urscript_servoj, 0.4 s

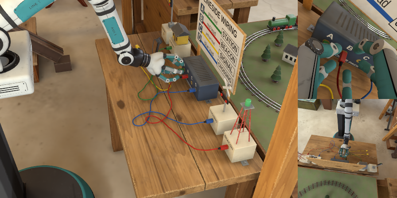R joints -11 56 106 19 -48 101, 755 71 81, 90 -7 -42, -20 -95 -26, 44, tips 0 -29 146, 28 -9 146, 17 24 147, -20 25 147, -28 -9 147. Torso joints 753. Base. Camera 293 -1124 997, 20 73 -65, 96 -27 0
servoj([-0.1867, 0.9850, 1.8522, 0.3245, -0.8452, 1.7552])
rq_move(183)
set_thumb([0.000, -0.029, 0.146])
set_index([0.028, -0.009, 0.146])
set_middle([0.017, 0.024, 0.147])
set_ring([-0.020, 0.025, 0.147])
set_little([-0.028, -0.009, 0.147])
set_torso([0.753])
set_base([0.000, 0.000, 0.0000])

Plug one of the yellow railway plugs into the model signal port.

servoj([-0.2734, 0.7936, 1.9061, 0.4669, -0.4425, 1.3215])
set_thumb([0.000, -0.030, 0.147])
set_middle([0.018, 0.024, 0.147])
set_ring([-0.018, 0.024, 0.146])
set_little([-0.029, -0.010, 0.147])
set_base([0.000, 0.000, -0.0002])
